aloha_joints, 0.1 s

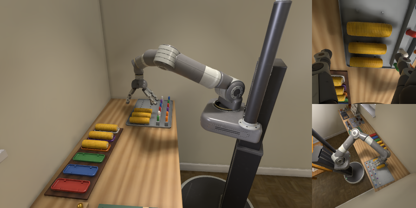R joints -42 62 -72 94 37 89 90, 641 -15 125, -2 5 -100, -94 -35 0, 152, tips 0 -91 176, 30 124 157, 0 89 178, -30 119 162. Torso joints 810. Base. Camera 16 959 660, 41 -81 -43, -89 -45 1
[-0.730, 1.084, -1.252, 1.638, 0.648, 1.555, 1.570, 1.00, 0.000, -0.091, 0.176, 0.030, 0.124, 0.157, 0.000, 0.089, 0.178, -0.030, 0.119, 0.162, 0.810, 0.000, 0.000, 0.000]

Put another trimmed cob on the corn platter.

[-0.688, 1.120, -1.256, 1.648, 0.686, 1.501, 1.532, 1.00, 0.000, -0.091, 0.176, 0.030, 0.124, 0.157, 0.000, 0.088, 0.179, -0.030, 0.123, 0.158, 0.809, 0.000, 0.000, 0.000]
